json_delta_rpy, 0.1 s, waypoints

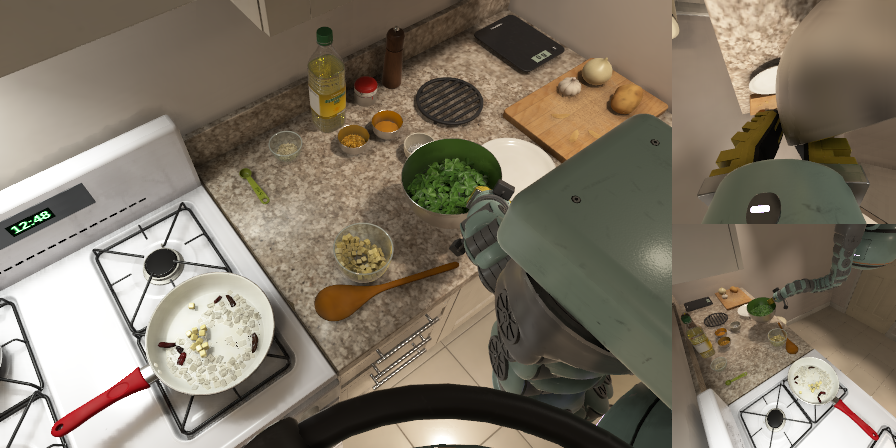R 508 -294 164, 38 -68 -62, 91 38 14, 1. Camera 225 259 935, 46 -30 -84, -58 -81 -2

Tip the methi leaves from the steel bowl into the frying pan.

{"arm": {"position": {"x": 13.8, "y": 10.9, "z": 14.0}, "rotation": {"roll": -0.5, "pitch": -0.6, "yaw": 3.3}, "grip": 0.00}}
